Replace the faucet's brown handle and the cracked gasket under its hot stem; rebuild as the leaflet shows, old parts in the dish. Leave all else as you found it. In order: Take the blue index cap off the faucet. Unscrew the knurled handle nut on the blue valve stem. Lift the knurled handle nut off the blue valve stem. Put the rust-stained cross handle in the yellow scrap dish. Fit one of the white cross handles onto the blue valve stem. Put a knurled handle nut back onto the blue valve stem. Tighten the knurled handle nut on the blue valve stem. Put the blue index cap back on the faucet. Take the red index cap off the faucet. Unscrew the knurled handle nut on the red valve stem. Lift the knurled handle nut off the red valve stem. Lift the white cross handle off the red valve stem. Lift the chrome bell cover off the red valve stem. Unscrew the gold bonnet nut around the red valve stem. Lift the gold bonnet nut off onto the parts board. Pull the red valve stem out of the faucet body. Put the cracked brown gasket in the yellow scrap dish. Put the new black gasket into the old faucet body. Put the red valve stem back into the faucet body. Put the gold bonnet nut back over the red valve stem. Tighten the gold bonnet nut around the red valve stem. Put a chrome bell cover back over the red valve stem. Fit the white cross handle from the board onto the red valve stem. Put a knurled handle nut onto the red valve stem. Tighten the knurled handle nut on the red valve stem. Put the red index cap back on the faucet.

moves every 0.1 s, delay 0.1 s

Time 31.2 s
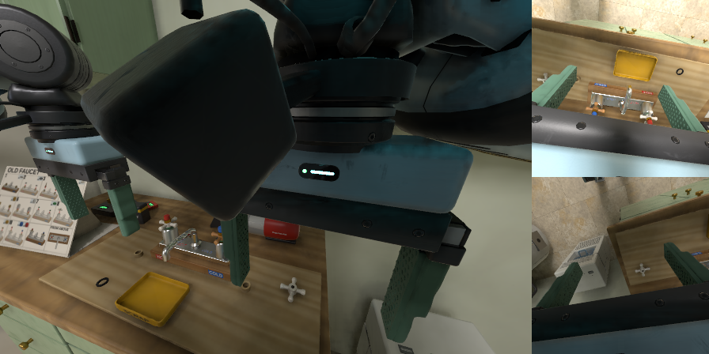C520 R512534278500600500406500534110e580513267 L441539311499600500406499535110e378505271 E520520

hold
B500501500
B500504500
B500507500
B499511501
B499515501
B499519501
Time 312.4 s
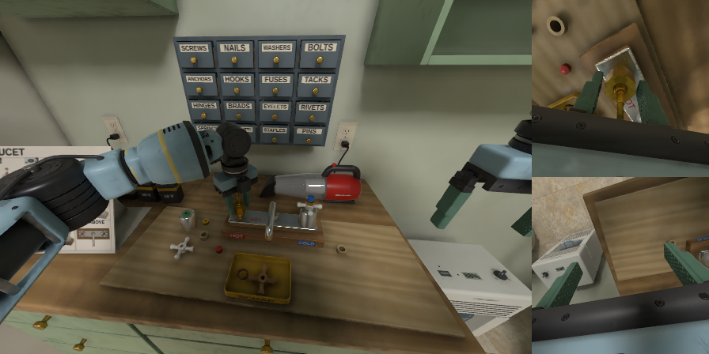C533 R588554300500600500401500513110e636526246 L483592353500600500568500574046e420544310 E507532

L500500500500448500500
L500500500501447500500
L500500500501447500500
L500500500500448499500e498498499
L500500500500448499500
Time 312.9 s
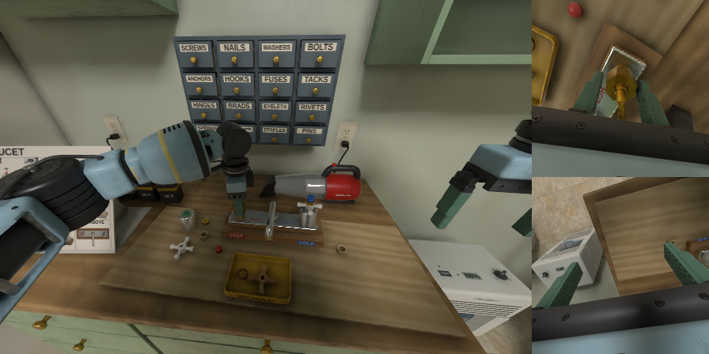C533 R588554300500600500401500513110e635526246 L483592353499600500476500597046e420544310 E507532

L500500500500447500500
L500501500500447500500e500498500
L500500500501448500500
L499499500501448500500
L500499500500448500500
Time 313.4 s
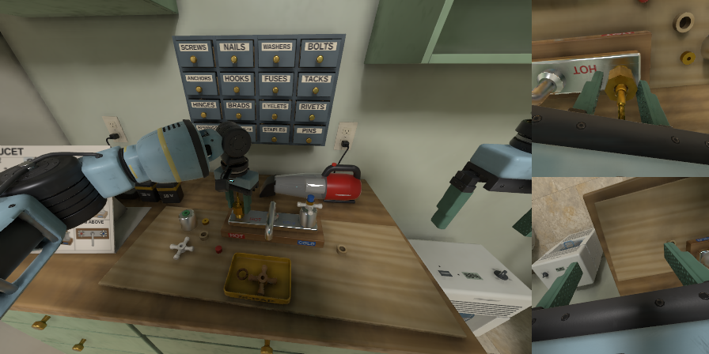C533 R588554300500600499401500513110e635526246 L483591353500600500406500533046e420542309 E507532

L500501500500447500500e501498500
L500500500501447500500
L500499500501447500500
L500500500501448499500e499499500
L500501500501448499500
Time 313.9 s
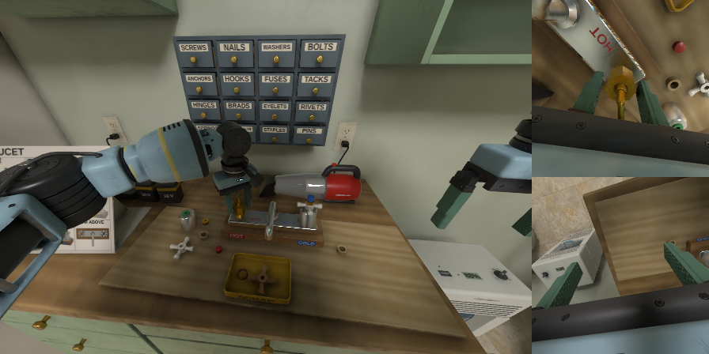C533 R588554300500600500401500513110e635526246 L483591353499600500420500440046e420542309 E507532

L500500500500447500500e501498500
L500500500500451500500
L500499500500469500500
hold
L500500500
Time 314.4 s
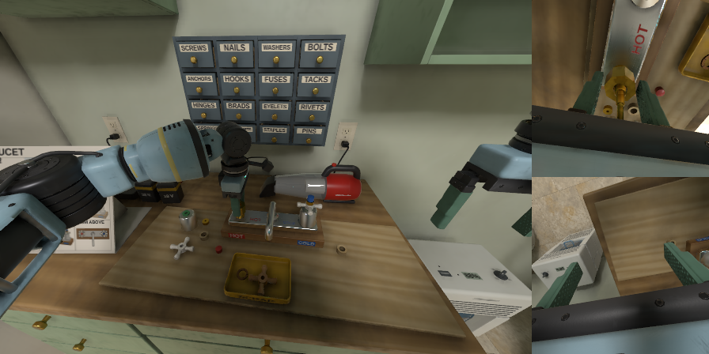C533 R588554300500600500401500513110e635526246 L483592353500600500492500400046e420542309 E507532

hold
L501500500501503500460
L500500500500518500460e500498500
L500500500500534500461
L500500500500542500500
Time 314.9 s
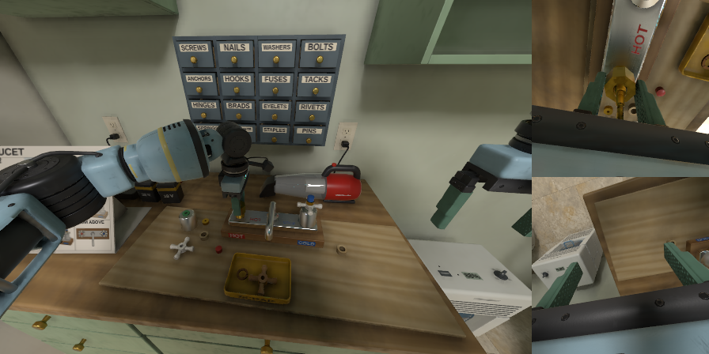C533 R588554300500600500401500513110e635526246 L483592353500600500483500401039e420542309 E507532

L500500500499543500500
L500500500499544500500e500499500
L500500500499543500500
L500500500499543501500
L500500500499541501500
